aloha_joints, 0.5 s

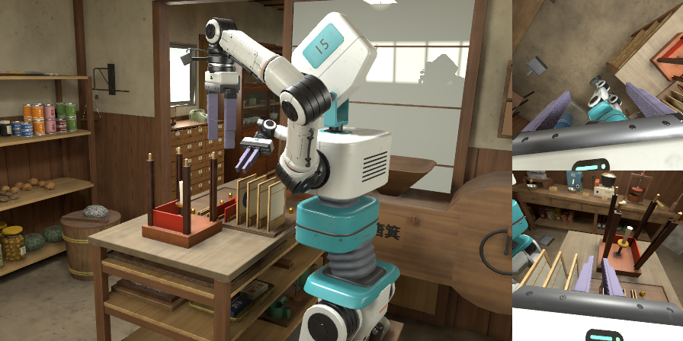R joints 77 42 -64 76 130 -80 -67, 515 -91 225, -14 84 -52, 99 16 0, 20. L joints 37 142 -1 104 -33 115 -111, 179 400 431, 0 0 -100, 87 -50 0, 128. Torso joints 395. Base. Camera -574 1226 604, 60 -77 -22, -79 -62 3
[0.653, 2.482, -0.014, 1.818, -0.574, 2.014, -1.939, 1.00, 1.336, 0.740, -1.111, 1.329, 2.274, -1.405, -1.175, 0.16, 0.395, 0.000, 0.000, 0.000]

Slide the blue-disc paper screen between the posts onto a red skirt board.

[0.651, 2.484, -0.011, 1.813, -0.574, 2.016, -1.940, 1.00, 1.340, 0.801, -1.120, 1.365, 2.294, -1.427, -1.189, 0.16, 0.393, 0.000, 0.000, 0.000]
